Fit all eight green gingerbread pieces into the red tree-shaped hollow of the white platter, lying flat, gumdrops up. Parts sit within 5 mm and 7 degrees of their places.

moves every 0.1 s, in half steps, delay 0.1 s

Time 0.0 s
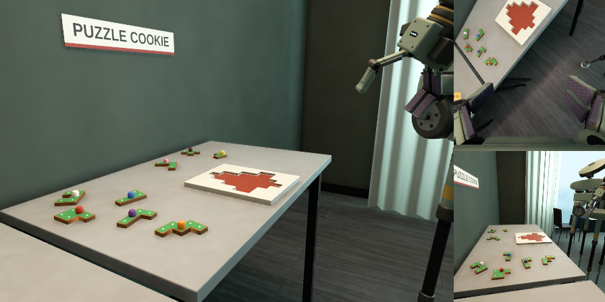C513 R576516402460587529591535522120e651532355

hold
B504502500
B515506500
B529511500
B542515499
B550518499
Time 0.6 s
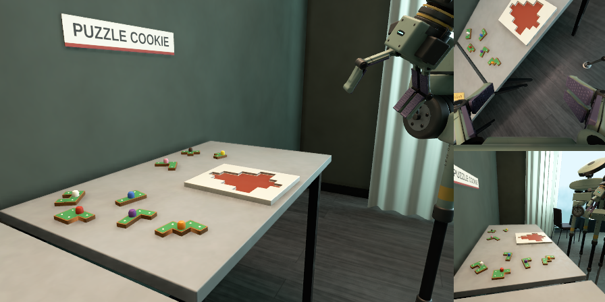C513 R564516401460587529591535522120e639532354

B553519499
B552519499
B544516499
B534513500
B520508500
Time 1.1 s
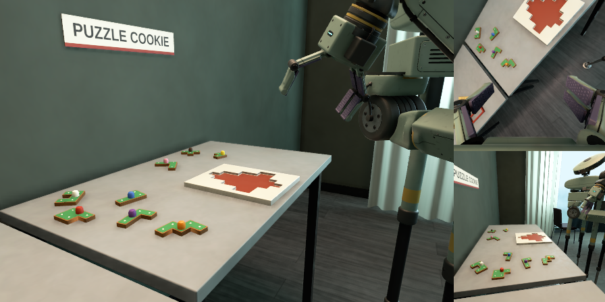C513 R538516398461587529591534521120e615532351

hold
hold
hold
hold
hold
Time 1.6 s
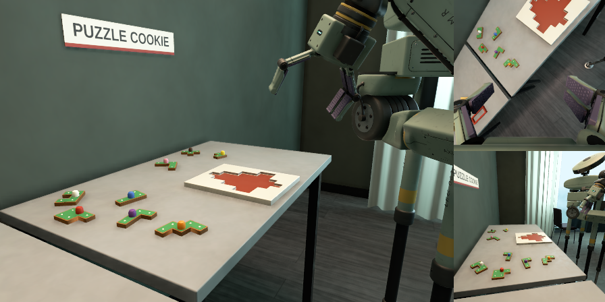C513 R535516398460587529591535521120e610532350

hold
R484506504502498499460e507488501
R464514510501496497460e512468501
R443522517502496495460e502456499
R423530521504494495460e478456498
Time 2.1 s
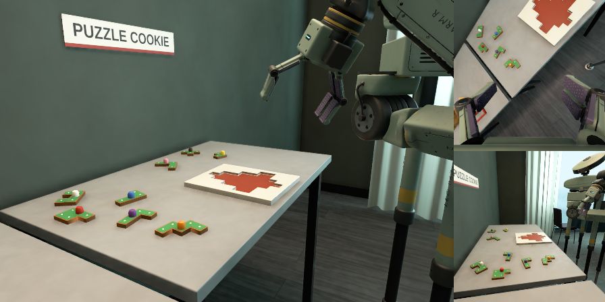C513 R527519400462588529592532524105e610526350

R406536523504492495460e447468494
R394540527505490493460e426476492
R387544530505490493460
R391542529504490495460
R389542530506488494461
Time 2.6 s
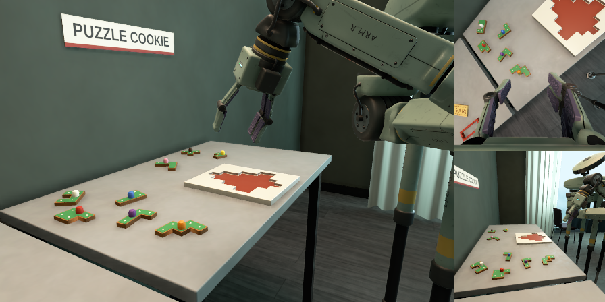C513 R499530407465589530591524533060e590518349

R389542530506488494500
R389542530506490494500
R389542530507490496500
R387544530507488496500
R389544530504488495500
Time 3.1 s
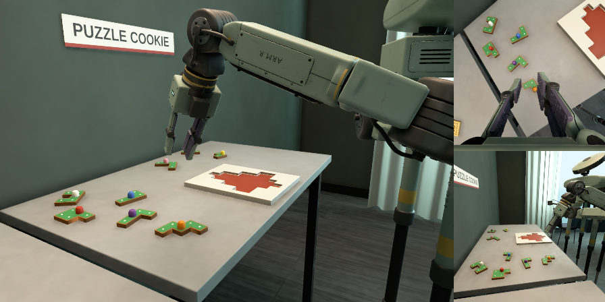C513 R472541415468589533589517542030e568518353

R389542530504490495500
R387542530507490496500
R389544530507488496500
R391544529507488496500
R387546530507488496500
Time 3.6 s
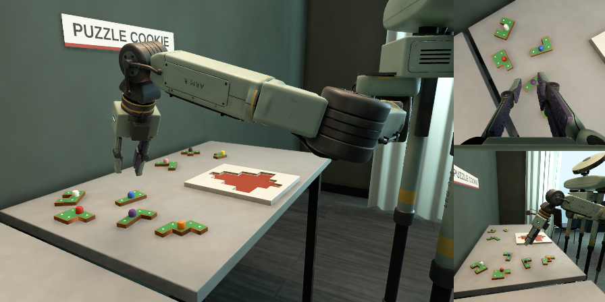C513 R439554423470589535585508552030e538521368

R389548530508490498500
R397544528508490498500
R409542525505490497500
R427538521504492500500
R445530516504494500500
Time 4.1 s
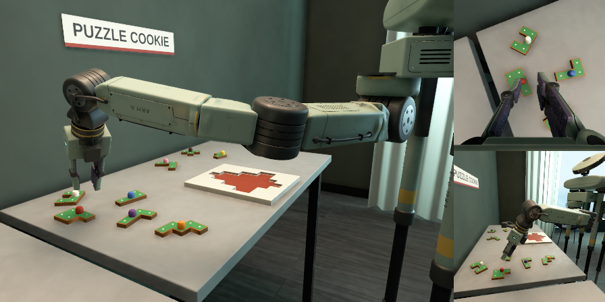C513 R415565430471588538581501559030e521525386

R464520510
R479512507
R490508503501498502500
hold
hold
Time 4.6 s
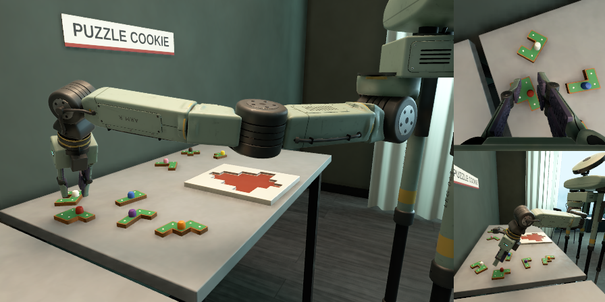C513 R408569432470587539580500561030e515527395

R500500500
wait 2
R504502495
R510506493
R510512490
R510518493
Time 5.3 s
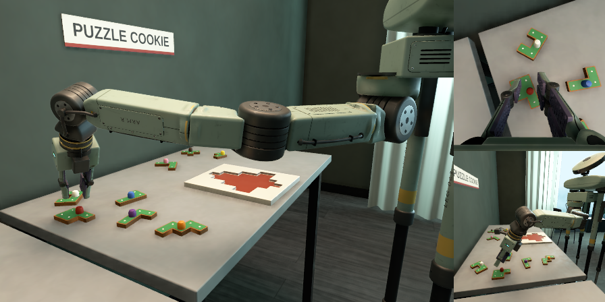C513 R409570430470587539579500561030e517528393

R506526494
R503532496
R500528500
R501518502
R500508500
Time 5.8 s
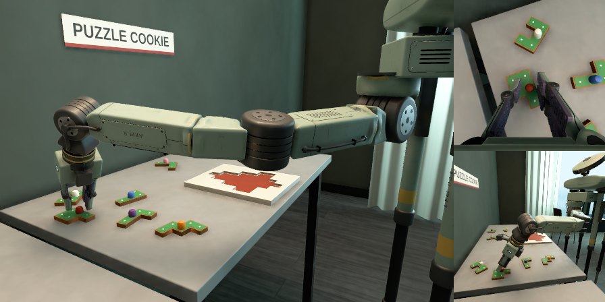C513 R410577429470587539580500561030e518531391

hold
R500500500
hold
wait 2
R500500500500500500484
hold
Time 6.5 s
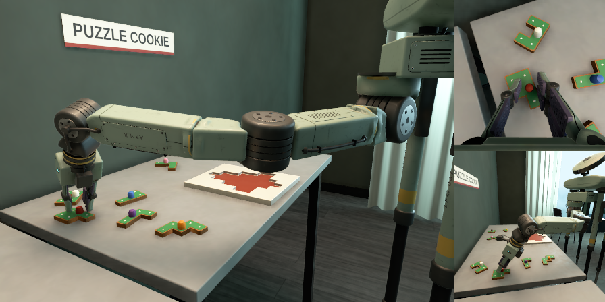C513 R410577429470587539580500561030e518532391

hold
hold
hold
hold
R500490500500500500496
